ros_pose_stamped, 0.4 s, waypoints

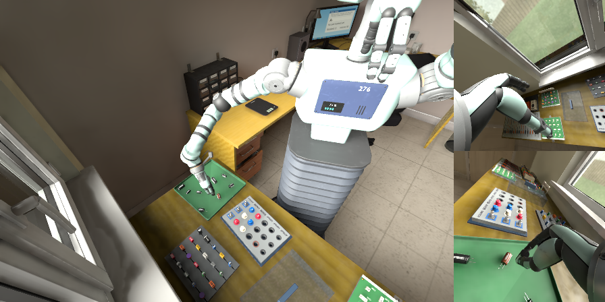R 277 -458 73, -15 26 -95, 87 49 0, 6, tips 13 25 104, 13 52 105, 6 37 56. L 398 -79 740, 0 0 -100, -100 0 0, 81, tips 13 10 103, 18 -89 104, 3 -90 105. Base. Camera 777 -187 875, -67 -25 -70, -30 95 -5
right_pose: {position: {x: 0.2774, y: -0.4580, z: 0.0725}, orientation: {x: -0.499, y: -0.853, z: -0.075, w: 0.132}}
right_gripper: {position: 0.0062}
right_thumb: {thumb_x: 0.0129, thumb_y: 0.0254, thumb_z: 0.1044}
right_index: {index_x: 0.0132, index_y: 0.0515, index_z: 0.1051}
right_middle: {middle_x: 0.0057, middle_y: 0.0368, middle_z: 0.0563}
left_pose: {position: {x: 0.3981, y: -0.0794, z: 0.7401}, orientation: {x: 0.708, y: -0.707, z: -0.001, w: 0.001}}
left_gripper: {position: 0.0806}
left_thumb: {thumb_x: 0.0128, thumb_y: 0.0103, thumb_z: 0.1033}
left_index: {index_x: 0.0178, index_y: -0.0890, index_z: 0.1043}
left_middle: {middle_x: 0.0034, middle_y: -0.0895, middle_z: 0.1053}
base: {forward: 0.0000, left: 0.0000, turn_left: 0.000}

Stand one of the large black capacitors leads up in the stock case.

right_pose: {position: {x: 0.3574, y: -0.3419, z: 0.1003}, orientation: {x: -0.518, y: -0.841, z: -0.083, w: 0.128}}
right_gripper: {position: 0.0000}
right_thumb: {thumb_x: 0.0131, thumb_y: 0.0316, thumb_z: 0.1026}
right_index: {index_x: 0.0140, index_y: 0.0459, index_z: 0.1035}
right_middle: {middle_x: 0.0056, middle_y: 0.0367, middle_z: 0.0567}
left_pose: {position: {x: 0.3993, y: -0.0790, z: 0.7397}, orientation: {x: 0.708, y: -0.707, z: -0.001, w: 0.001}}
base: {forward: -0.0001, left: 0.0001, turn_left: 0.000}
